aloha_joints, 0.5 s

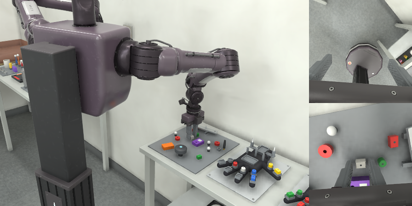R joints 82 39 -115 85 -59 -3 67, 491 -224 22, 0 0 -100, 94 -35 0, 31. L joints 147 54 -139 117 -76 27 166, 424 287 314, 0 0 -100, 39 -92 0, 110. Torso joints 798. Base. Camera -679 -684 747, 79 45 -41, 50 -87 1
[2.559, 0.938, -2.434, 2.044, -1.331, 0.466, 2.891, 1.00, 1.437, 0.679, -2.010, 1.482, -1.035, -0.061, 1.172, 0.28, 0.798, 0.000, 0.000, 0.000]

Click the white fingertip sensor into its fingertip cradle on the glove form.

[2.560, 0.939, -2.434, 2.045, -1.331, 0.466, 2.891, 1.00, 1.457, 0.692, -2.003, 1.507, -1.056, -0.057, 1.172, 0.00, 0.798, 0.000, 0.000, 0.000]
